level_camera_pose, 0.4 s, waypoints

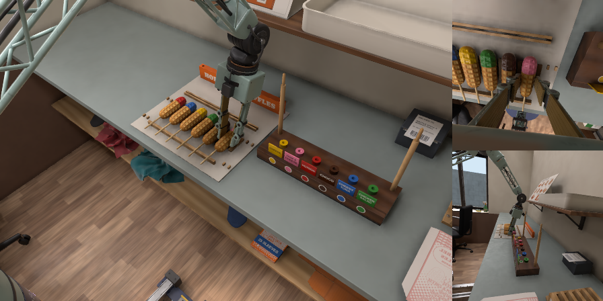R -43 796 797, -21 97 -14, 76 8 -65, 42. Camera 1622, -5 74 67, 100 7 0
R489699449479597486576508435042

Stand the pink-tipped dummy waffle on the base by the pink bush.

R489699449479597486576507435034
